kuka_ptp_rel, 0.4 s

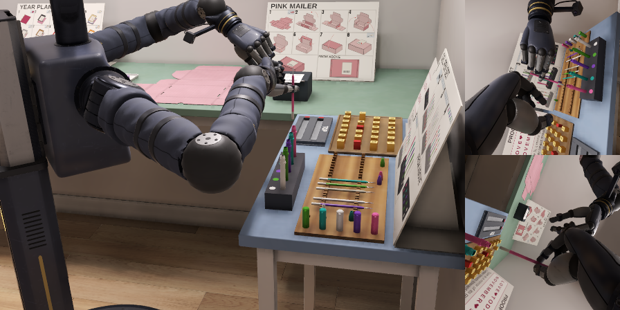R joints 66 83 -59 137 67 -21 -50, 498 -194 219, 95 9 -30, -8 100 5, 0, tips 16 39 124, 16 55 125, 6 43 67, -10 41 60, -21 40 54. L joints 95 28 -74 109 83 -52 -11, 490 -79 227, 43 -22 -87, 3 97 -23, 9, tips 15 -30 124, 15 -63 125, 6 -44 74, -10 -40 66, -21 -39 60. Torso joints 562. Base. Camera -205 -1308 615, 40 83 -39, 89 -45 -5

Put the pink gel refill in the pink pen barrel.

R: PTP_REL {A1 -0.72, A2 0.17, A3 -0.32, A4 0.04, A5 -1.16, A6 0.72, A7 0.43}
R: GRIP(0.4)
